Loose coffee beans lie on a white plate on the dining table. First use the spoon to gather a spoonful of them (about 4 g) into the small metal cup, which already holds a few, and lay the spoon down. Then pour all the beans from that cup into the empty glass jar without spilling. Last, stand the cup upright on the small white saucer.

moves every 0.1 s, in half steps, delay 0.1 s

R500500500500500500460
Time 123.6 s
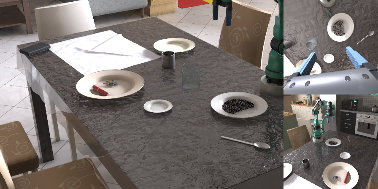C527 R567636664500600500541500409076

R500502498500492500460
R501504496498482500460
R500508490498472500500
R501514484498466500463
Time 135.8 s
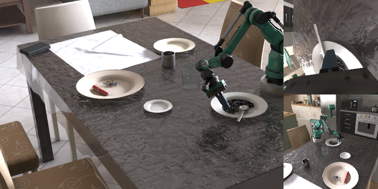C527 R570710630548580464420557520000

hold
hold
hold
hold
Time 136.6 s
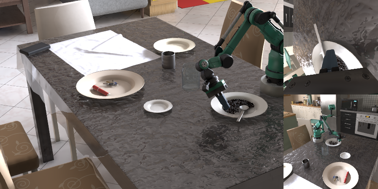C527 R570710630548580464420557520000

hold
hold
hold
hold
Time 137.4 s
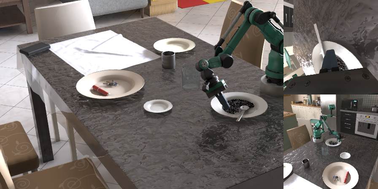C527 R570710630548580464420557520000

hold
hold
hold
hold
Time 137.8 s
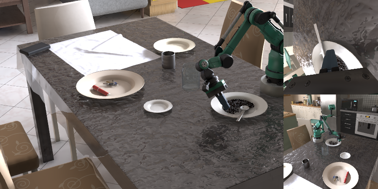C527 R570710630548580464420557520000

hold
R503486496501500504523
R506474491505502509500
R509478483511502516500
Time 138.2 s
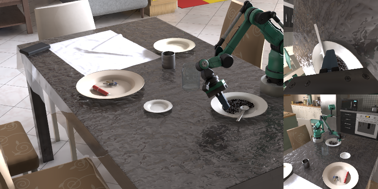C527 R570709630547580464420556520000

R512490476516504525500
R515496472517504529500
R517496470519504530500
R517496470519504530500
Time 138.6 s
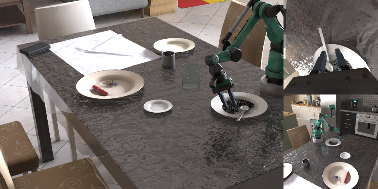C527 R573706625530591473412538528023

R517496470519504530500
R515496472519504530500
R515494474517504529500
R512494476516504525500
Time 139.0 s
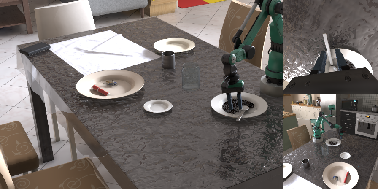C527 R576705619509599487407513534023

R509496481511502520500
R506498491506502511500
hold
R500500500
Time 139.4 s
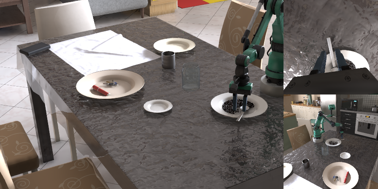C527 R578704616497600493407500536023

hold
hold
R498524500
R498544498500502500500
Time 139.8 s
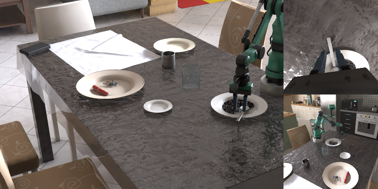C527 R578706616497600493407500536023

R498544498
R500532500
R500518502
hold
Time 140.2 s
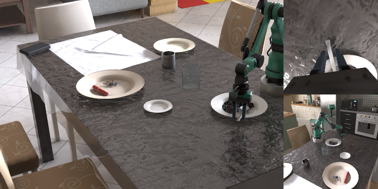C527 R578713616497600493407500537023

hold
hold
hold
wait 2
R500500498500500500477
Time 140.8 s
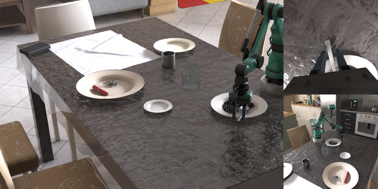C527 R578713616497600493407500537023

hold
R500500500
hold
hold
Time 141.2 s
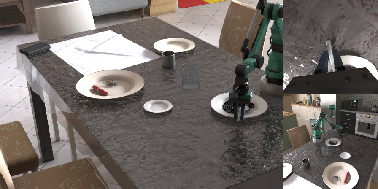C527 R578713615497600493407500537010

hold
hold
hold
hold
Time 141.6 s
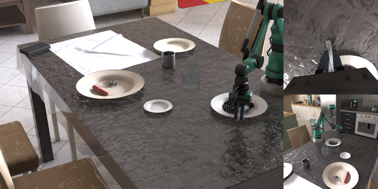C527 R578713616497600493407500537010

hold
hold
hold
hold
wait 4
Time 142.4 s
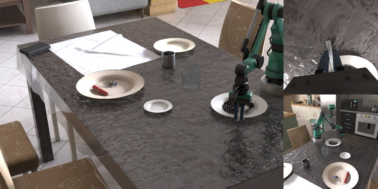C527 R578713616497600493407500537010

hold
hold
hold
hold
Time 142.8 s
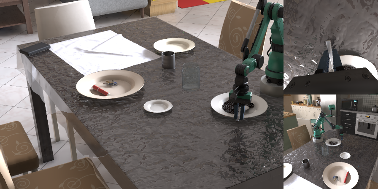C527 R578713616497600493407500537010

hold
hold
hold
hold
hold
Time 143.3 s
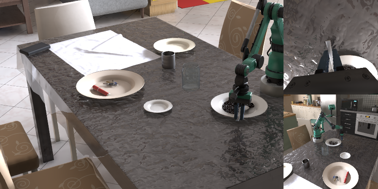C527 R578713616497600493407500537010

hold
hold
hold
hold
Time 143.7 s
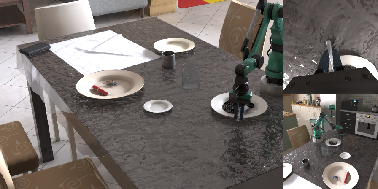C527 R578713616497600493407500537010

hold
hold
hold
hold
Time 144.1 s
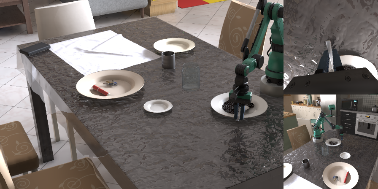C527 R578713616497600493407500537010

R500480498497500495500
R502462498493498491500
R503460496487496482500
R503470494482494473500
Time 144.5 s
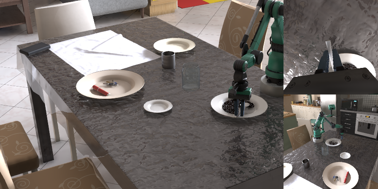C527 R578708615504599489407508536010

R503474492479494468500
R504476490479494468500
R504476490479494470500
R503476492479494470500
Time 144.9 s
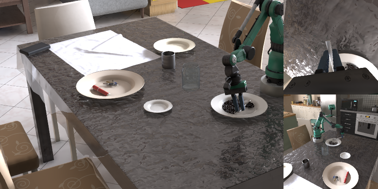C527 R579703614524594477410530530010

R503482492479494468500
R503488492479494468500
R503494496482496475500
R504500499487498480500
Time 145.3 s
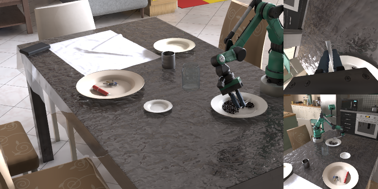C527 R579699612546581463419555519010

R502502498494498489500
hold
hold
hold
R500524500
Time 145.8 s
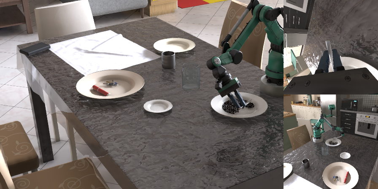C527 R580700612551577461421560516010

R500544502
R497546506
R492534513
R477518531
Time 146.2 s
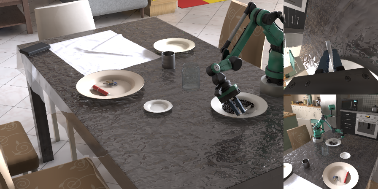C527 R579708613551577461421560516010

R463506549502500502500
R453502561501502504500
R453502561503502507500
R458504554508504512500
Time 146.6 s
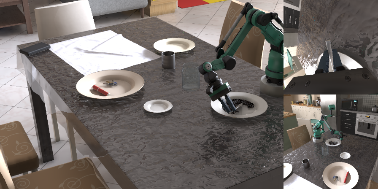C527 R572709623549578462421558518010

R467508541515508521500
R475510526520510528500
R486510514521510530500
R491508507521510530500
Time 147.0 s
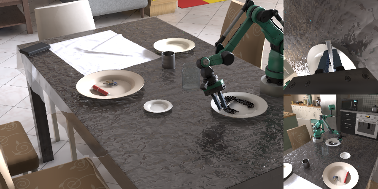C527 R565710630534588468414543528010

R493508505521512530500
R491508505522512528500
R491506503522510528500
R493506503524508528500
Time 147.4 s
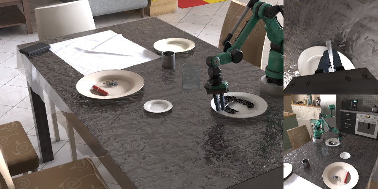C527 R563712631510598483410516541010

R495506503526506529500
R500502500529502523500
R505498497531496519500
R511494494529490519500
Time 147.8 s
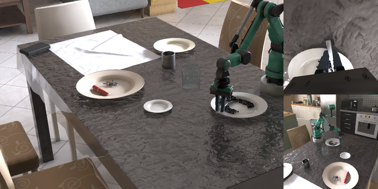C527 R563713632492600503410492543010

R515492492527484521500
R522492490523480522500
R527490486519478521500
R536488482514474514500
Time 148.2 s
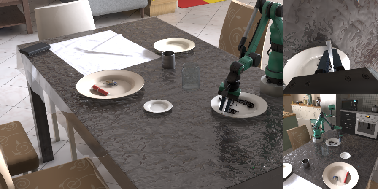C527 R567711630478596516408474530010

R542488479510470504500
R542490479504474487500
R540492480500478474500
R531494487498484465500
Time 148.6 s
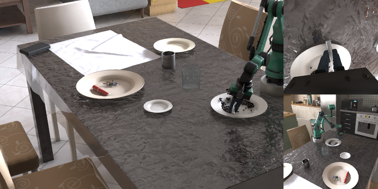C527 R575709626476596517404474511010

R522496490498488465500
R515498492499494469500
R511498496500496478500
R504500499498498486500
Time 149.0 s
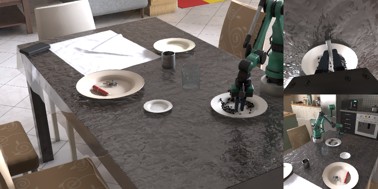C527 R579708624497599514400496503010

hold
R500500500
hold
hold
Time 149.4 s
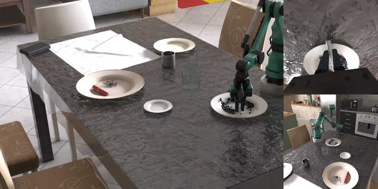C527 R580708623501599513400501503010

hold
R497492504
R494484511500498500500
R488480522
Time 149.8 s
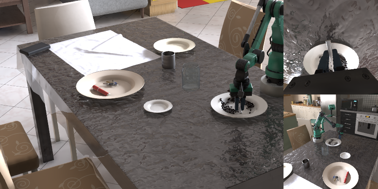C527 R579707624501599513400500503010

R484478532500498502500
R479476539500498502500
R476474549
R473474552502498500500
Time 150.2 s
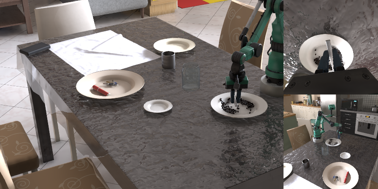C527 R576703631500599513400500501010

R473474554502496500500
R473476552
R473478552500498500500
R471480554
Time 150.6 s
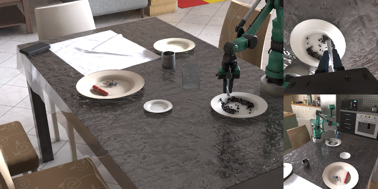C527 R570697642500599513400500499010

R471480554
R473480554500498500500
R472480556
R470482556
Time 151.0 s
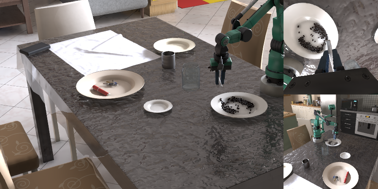C527 R563693655500599513400500498010

R471484554500498500500
R473486554
R472486556
R470486556
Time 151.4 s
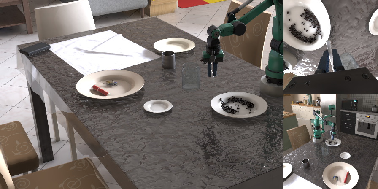C527 R558690665500599512400500497010

R471488554502498500500
R470490556
R470490556500498500500
R470490558
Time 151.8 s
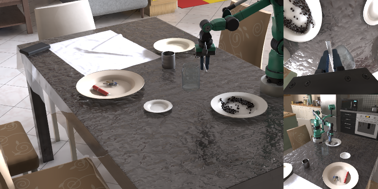C527 R552687677500599513400500496010

R470492558
R470494558500498500500
R470496556
R470498556
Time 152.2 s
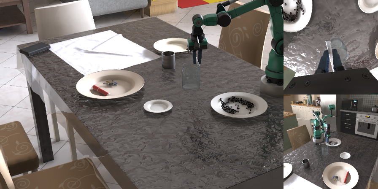C527 R546686688500599512400500495010

R470500558502498502500
R472502556
R472502558500498500500
R470504556
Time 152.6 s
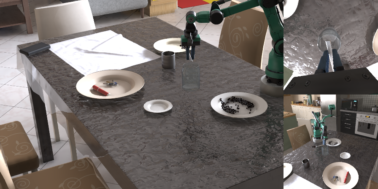C527 R539686702499599512400500493010

R471506554
R476508545502498500500
R482508535
R487506526
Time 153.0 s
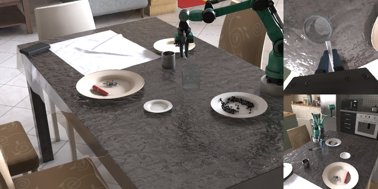C527 R534687711499599512400500492010

R491504519
R494502511
hold
hold
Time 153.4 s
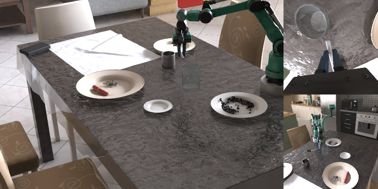C527 R533688714499599512400500492010

hold
R495504507
R489510516498498502500
R483516530
R480520537500498502500
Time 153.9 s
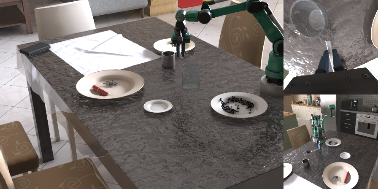C527 R531690716498599511400499492010

R477520539500498500500
R477522539500498500500
R477524541500498502500
R478526537499498504500
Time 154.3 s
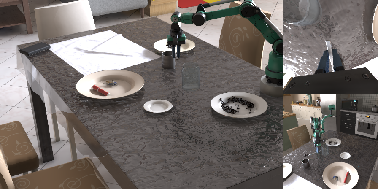C527 R526694724498599511400499490010

R482526525497498506500
R488522512494498511500
R489514504493500519500
R490504498490502525500
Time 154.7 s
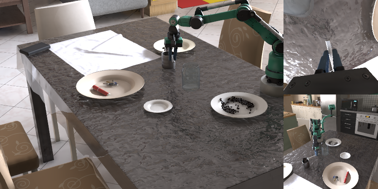C527 R523699729492599508401493489010

R490498496489502531500
R490494498486504532500
R492492499486504534500
R492492501486504534500
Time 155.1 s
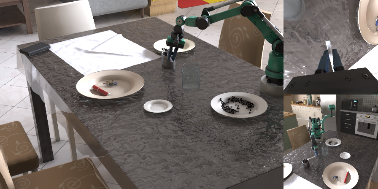C527 R521699729468595498406467494010

R494492499486504534500
R494490501484506534500
R496490501484506534500
R496490501486508534500
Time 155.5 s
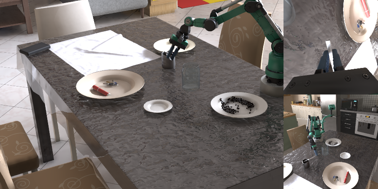C527 R519697729448585491415448501010

R498488502486508534500
R498488502486508534500
R500488502486510534500
R500488502486510532500
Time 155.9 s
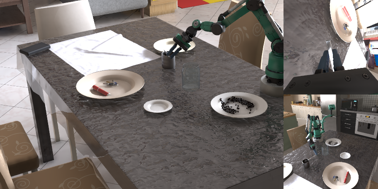C527 R519694729426566487433427513010

R501488504489510531500
R501488504489510531500
R502490502489508527500
R500492502490508521500
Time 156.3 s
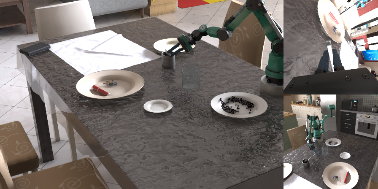C527 R519692730414549488449417523010

R500494502496504512500
hold
R500500500500500500500
hold
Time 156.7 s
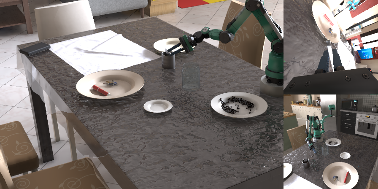C527 R519691730410543489456414526010

hold
R499476508500500498500
R494456521501502494500
R483464552502504486500
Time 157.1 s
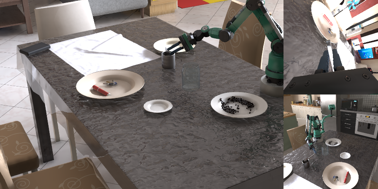C527 R519688731411544489455415527010

R474486581504504478500
R472504595504506474500
R471516599505506472500
R472532595504506474500
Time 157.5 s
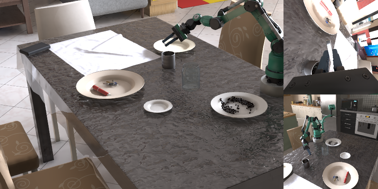C527 R514686747418557493443422526010

R473544589504506476500
R478550573503506480500
R485548554503504484500
R493534531
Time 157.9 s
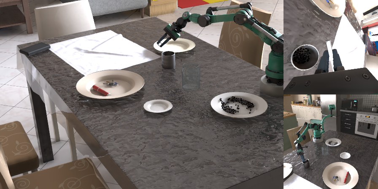C527 R509695764429570497432432527010

hold
hold
hold
R518482487504496490500
